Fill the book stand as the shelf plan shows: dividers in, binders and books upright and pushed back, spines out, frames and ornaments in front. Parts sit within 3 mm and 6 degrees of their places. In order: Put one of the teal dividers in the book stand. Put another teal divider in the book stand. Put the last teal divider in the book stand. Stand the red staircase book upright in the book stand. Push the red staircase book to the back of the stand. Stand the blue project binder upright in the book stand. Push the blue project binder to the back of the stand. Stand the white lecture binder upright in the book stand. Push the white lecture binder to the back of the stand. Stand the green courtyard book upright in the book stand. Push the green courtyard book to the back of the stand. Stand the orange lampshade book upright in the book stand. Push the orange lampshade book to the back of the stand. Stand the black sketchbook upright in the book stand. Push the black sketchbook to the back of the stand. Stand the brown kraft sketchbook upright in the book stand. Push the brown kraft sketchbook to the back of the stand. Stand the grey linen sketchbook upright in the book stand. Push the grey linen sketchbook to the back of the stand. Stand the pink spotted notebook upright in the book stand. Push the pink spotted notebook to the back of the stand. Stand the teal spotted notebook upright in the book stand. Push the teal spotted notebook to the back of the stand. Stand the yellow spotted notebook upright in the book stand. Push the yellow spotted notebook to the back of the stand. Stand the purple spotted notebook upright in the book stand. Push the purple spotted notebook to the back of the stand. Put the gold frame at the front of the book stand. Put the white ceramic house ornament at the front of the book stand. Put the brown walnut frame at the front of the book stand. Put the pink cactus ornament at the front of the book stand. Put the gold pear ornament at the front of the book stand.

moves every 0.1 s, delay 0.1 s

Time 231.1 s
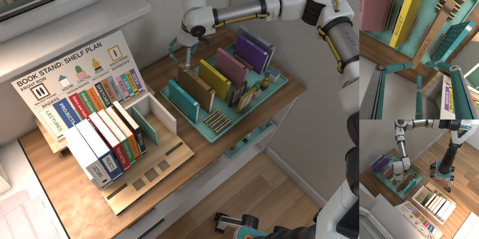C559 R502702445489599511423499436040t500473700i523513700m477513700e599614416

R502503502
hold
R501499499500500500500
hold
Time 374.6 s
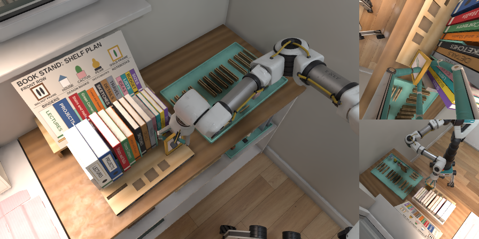C559 R495718365483597518438476575033t500501696i530517700m472518700e586648398

R501505498
R501505498
R501504498
R501503499
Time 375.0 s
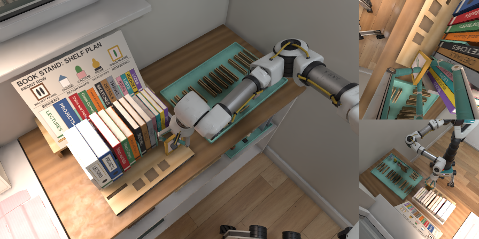C559 R495721364483597517438476575033t500501696i530517700m472518700e586649398

hold
hold
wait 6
Rt500490504i508505501m492505501
Ri509505501m491505501
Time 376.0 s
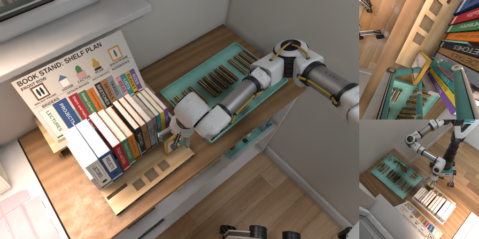C559 R495721365483597517438476575033t500501696i530517700m471518700e586649398

Rt500490503i509505501m491505501
Rt500495501i505503499m494503499
Rt500499500
Rt500502499
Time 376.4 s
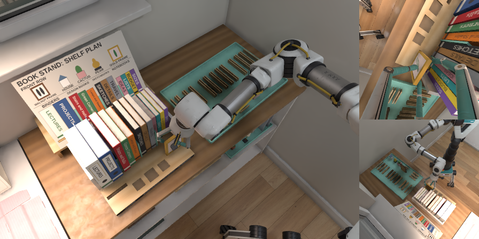C559 R495721365483597518438476575056t500489700i540523701m461523700e586649398

Ri500501499m499500500
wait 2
R500492499
R501484499
R505471503
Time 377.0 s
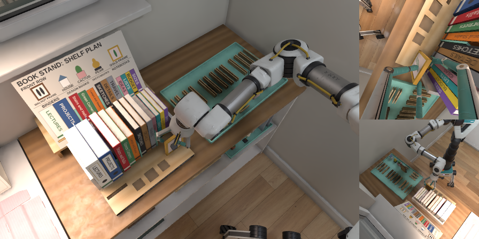C559 R495720365483597518438476575056t500491699i540524700m459524700e586649398

R512463509
R525464521499500499500
R538471532498500498500
R546480540497500498500
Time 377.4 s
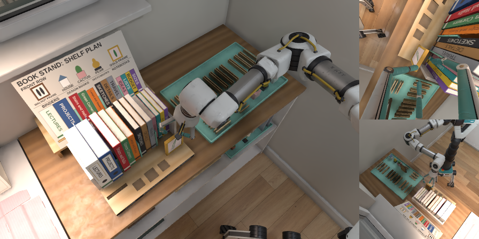C559 R500709369483597517438476575056t500491699i540524700m459524700e590645401

R550486544497500498500
R551491545498500498500
R550493545498500497500
R550495545498500497500
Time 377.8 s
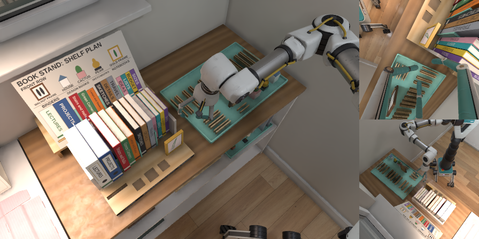C559 R517705385485598514438480576056t500491699i540524700m459524700e610634407

R550496546498500497500
R550498546498500497500
R550499546498500497500
R549500546498500497500e544473491
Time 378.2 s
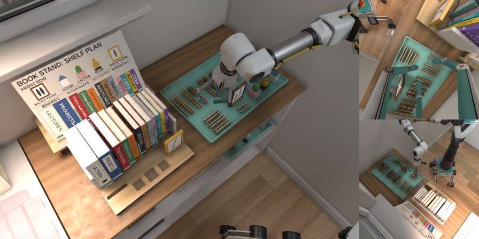C559 R534705401488599512437484576056t500491699i540524700m459524700e630622407

R549501546498500497500
R549503546498500497500
R550504546498500497500
R551505545498500497500
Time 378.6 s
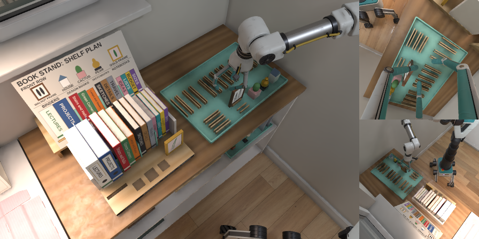C559 R551706417492599509436488576056t500491699i540524700m459524700e645612404

R551506544498500497500
R552506543
R553507542499500498500
R554508541499500498500
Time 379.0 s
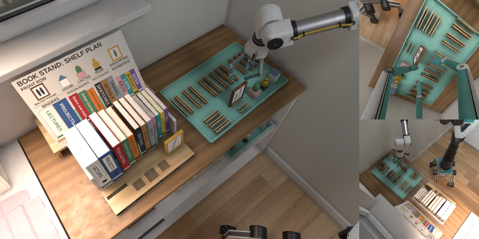C559 R571709435495600506436492576056t500491699i540524700m459524700e656604399

R554509540498500497500e511496494
R554510539498500498500e509501496
R553511538498500498500
R554513537498499498500
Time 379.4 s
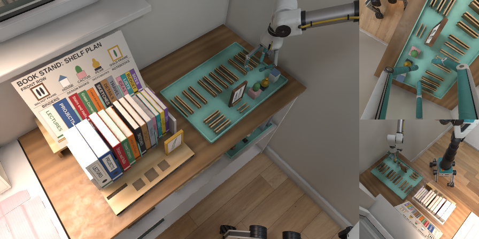C559 R587712447497600503436496577056t500491699i540524700m459524700e659603397

R552515535498499498500
R544516529
R535515523499500499500
R524513515
